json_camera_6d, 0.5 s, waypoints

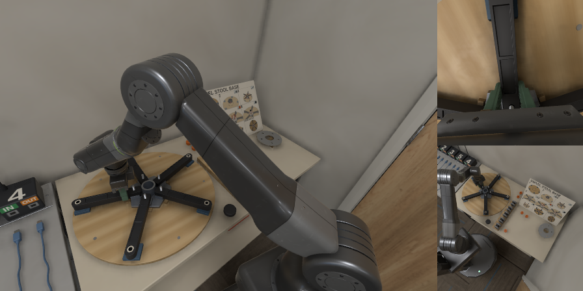R -344 176 730, -8 79 61, -36 -59 72, 29. Base. Camera 641, 9 -79 -61
{"arm": {"position": [-0.344, 0.176, 0.730], "rotation": [-0.929, 0.158, -0.335, -0.361, -0.590, 0.722], "gripper": 0.029}, "base": [0.000, 0.000, 0.000]}

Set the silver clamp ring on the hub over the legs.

{"arm": {"position": [-0.343, 0.171, 0.726], "rotation": [-0.928, 0.160, -0.336, -0.362, -0.593, 0.719], "gripper": 0.044}, "base": [0.000, 0.000, 0.000]}
